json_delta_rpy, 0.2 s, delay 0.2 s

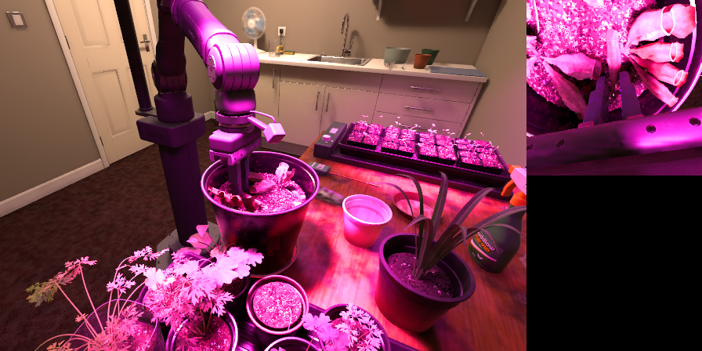R 599 -416 184, 5 -7 -100, 0 -100 7, 17. Camera 838 -780 476, -39 76 -52, 89 46 1

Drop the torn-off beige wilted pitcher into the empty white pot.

{"arm": {"rotation": {"roll": 0.2, "pitch": 0.0, "yaw": 0.0}, "grip": 0.10}}
